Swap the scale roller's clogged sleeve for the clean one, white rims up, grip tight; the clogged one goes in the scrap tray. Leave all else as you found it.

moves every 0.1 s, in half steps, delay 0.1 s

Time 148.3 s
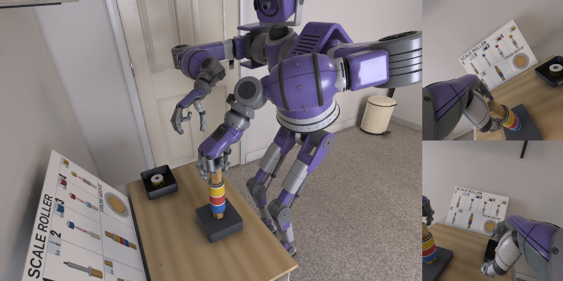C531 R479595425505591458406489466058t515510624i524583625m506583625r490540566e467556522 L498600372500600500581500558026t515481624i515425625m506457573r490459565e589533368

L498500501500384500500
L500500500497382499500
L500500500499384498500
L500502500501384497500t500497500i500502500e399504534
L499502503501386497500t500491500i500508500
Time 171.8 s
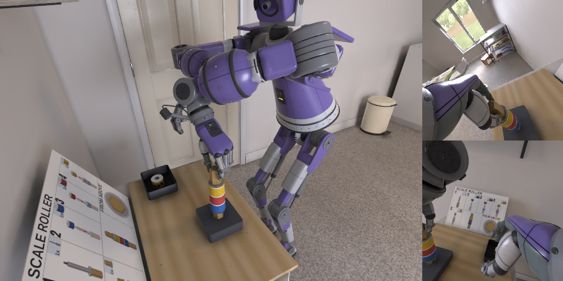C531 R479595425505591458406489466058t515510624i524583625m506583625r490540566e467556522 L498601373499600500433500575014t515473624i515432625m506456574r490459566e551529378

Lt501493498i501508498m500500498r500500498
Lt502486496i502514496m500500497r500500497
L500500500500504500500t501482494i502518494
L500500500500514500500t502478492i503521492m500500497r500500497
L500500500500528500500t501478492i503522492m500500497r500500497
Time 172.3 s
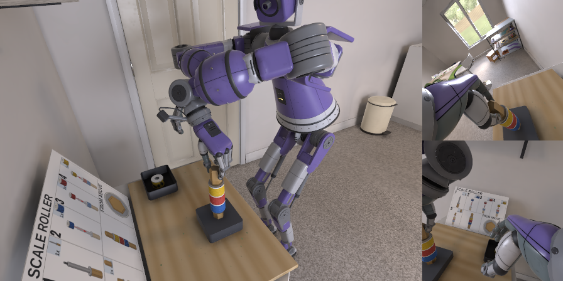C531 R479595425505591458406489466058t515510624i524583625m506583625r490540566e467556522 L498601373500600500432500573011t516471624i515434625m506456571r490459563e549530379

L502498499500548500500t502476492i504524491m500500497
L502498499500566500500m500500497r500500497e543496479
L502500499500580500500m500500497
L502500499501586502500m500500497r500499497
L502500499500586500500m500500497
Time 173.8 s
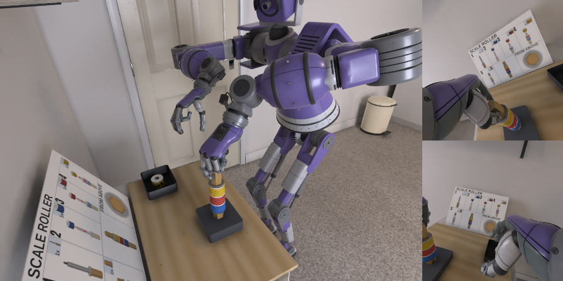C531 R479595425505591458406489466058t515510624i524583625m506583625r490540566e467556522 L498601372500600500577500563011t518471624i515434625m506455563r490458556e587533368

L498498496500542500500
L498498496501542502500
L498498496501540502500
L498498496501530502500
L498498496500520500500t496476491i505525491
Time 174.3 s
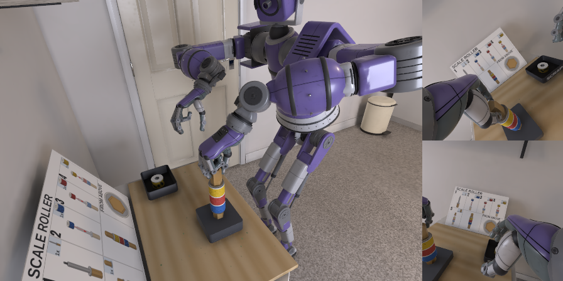C531 R479595425505591458406489466058t515510624i524583625m506583625r490540566e468555522 L498601372500600499595500531012t519471624i515434625m506455563r490457555e594536367

L499498498502514499500
L499498498502514499500
L499498498501514502500t494476491
L500500500500500500500
hold
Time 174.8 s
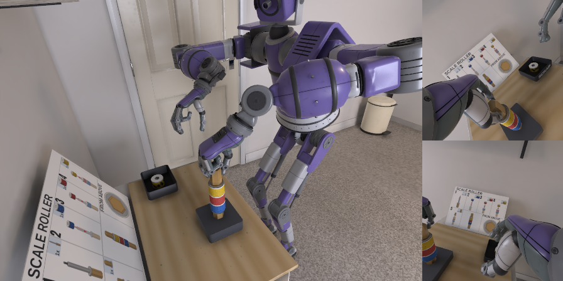C531 R479595425505591458406489466058t515510624i524583625m506583625r490540566e468555522 L498601372500600500598500520012t519471624i519434625m506455563r490457555e595537367

hold
hold
hold
L500500500500486500500
L501500502500468500500
L501500502500456500500
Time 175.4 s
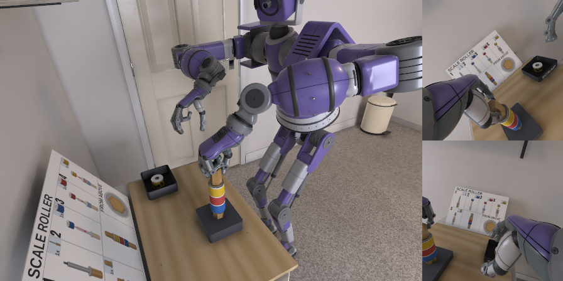C531 R479595425505591458406489466058t515510624i524583625m506583625r490540566e468555522 L498601372500600500595500530011t517471624i520434625m506455563r490457555e594536367

L500500500500450500500
L499500498500452500500t500477492
L499500498500458500500
L501500497500462500500t505477492
L502500499500462500500t507476492i498523491
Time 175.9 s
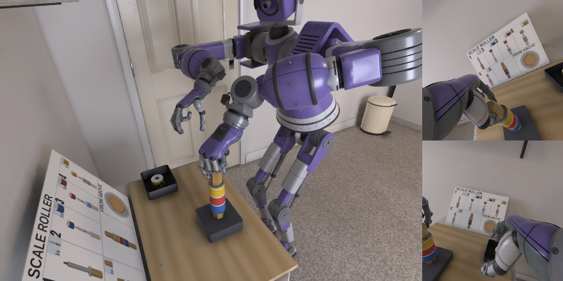C531 R479595425505591458406489466058t515510624i524583625m506583625r490540566e468555522 L498601372500600500577500563010t510470623i521435625m506455563r490457555e588533368

L501500502499462498500t509476492
L499500503499462498500t511476492e462494503
L500500500499460498500t514476492
L500500500500506500500t517475492i503522492
hold
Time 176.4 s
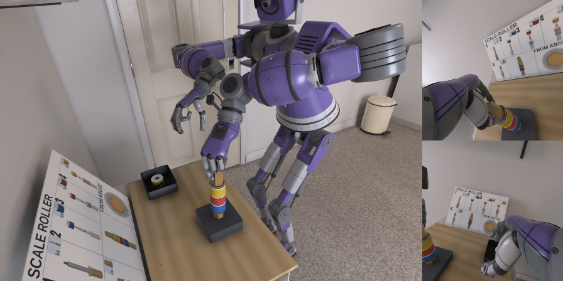C531 R479595425505591458406489466058t515510624i524583625m506583625r490540566e468555522 L498601372500600500551500586010t507471623i516436625m506455563r490457555e579530368

hold
hold
hold
Lt509480494i501517494
Lt503493498i500506498
Lt500501500i500499500
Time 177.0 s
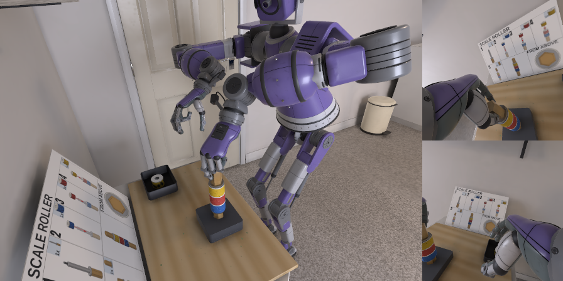C531 R479595425505591458406489466058t515510624i524583625m506583625r490540566e468555522 L498601372500600500560500580011t512471624i517435625m506455563r490457555e582531368

Lt500501500i500499500
Lt500502500i500499500
Lt500502500i500498500
Lt501507500i500494500m500500502r500501502
Lt502509500i499491500m500501505r500501505
Lt502507500i498494500m500502507r500501505
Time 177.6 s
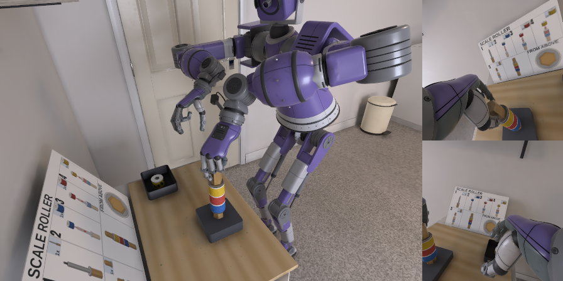C531 R479595425505591458406489466058t515510624i524583625m506583625r490540566e468555522 L498601372500600500559500580018t512476624i517431625m506455563r490457556e582531368

Lt502503500m500501508r500501505
L500496500t502502500i499498500m500500506r500501505
L500478500t501507500i499492500r500501505
L501456497500502500500t501509500i500490500m500500502r500501504
L509440485497512503500i500492500r500501502
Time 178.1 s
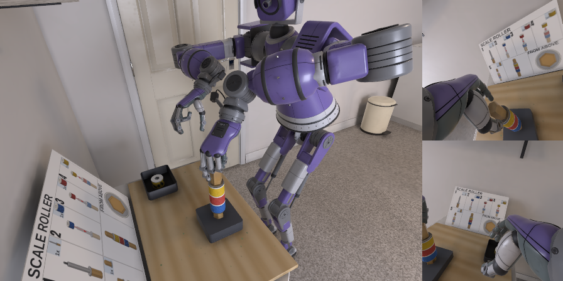C531 R479595425505591458406489466058t515510624i524583625m506583625r490540566e468555522 L498599372500600500559500580029t515484624i515423625m506456573r490459564e582531368

L517438469493524509500
L529454444487538516500
L538472425485550521500
L542482415483558522500
L544484414481560523500
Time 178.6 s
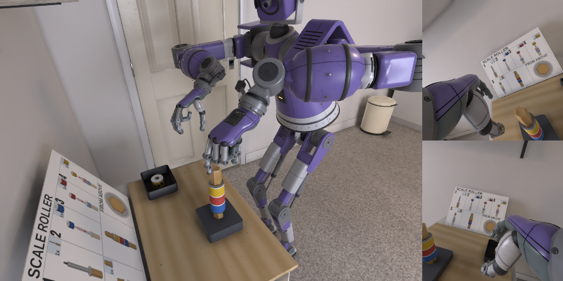C531 R479595425505590458406489466058t515510624i524583625m506583625r490540566e468555522 L503586362489599494577513562040t515491624i515415625m506457574r490460566e602537368

L540484420481556523500
L537486428483550520500
L531488435485544517500
L526490443487538516500
L521492457490528513500
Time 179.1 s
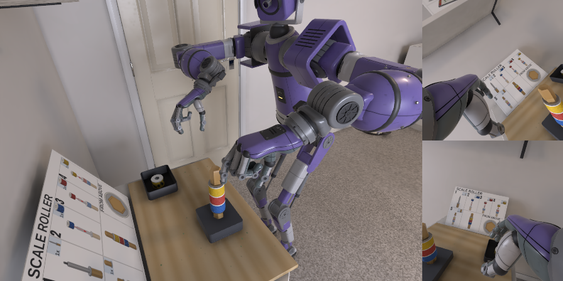C531 R479595425505591458406489466058t515510624i524583625m506583625r490540566e468555522 L513582340465593491592536513040t515491624i515415625m506457574r490460566e620554373

L514494470492520508500
L506496484495512504500
hold
hold
L501500502
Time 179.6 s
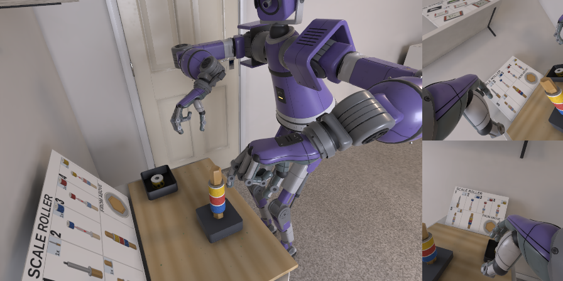C531 R479595425505591458406489466058t515510624i524583625m506583625r490540566e468555522 L515581335458590492591542500040t515491624i515415625m506457574r490460566e620555373

hold
hold
hold
hold
hold
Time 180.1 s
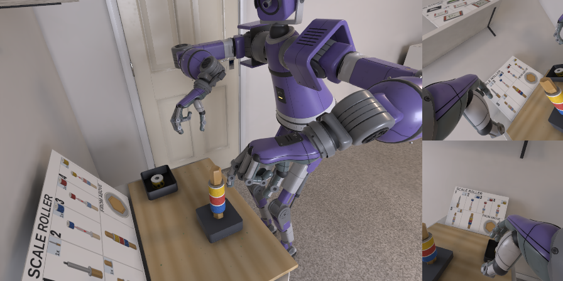C531 R479595425505591458406489466058t515510624i524583625m506583625r490540566e468555522 L515581335458591492591542500040t515491624i515415625m506457574r490460566e620555373

hold
hold
hold
hold
hold
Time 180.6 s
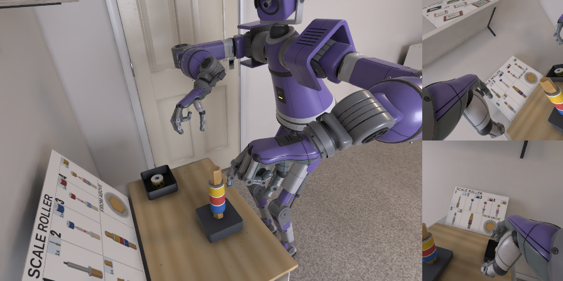C531 R479595425505591458406489466058t515510624i524583625m506583625r490540566e468555522 L515581335458591492591542500040t515491624i515415625m506457574r490460566e620555373

done
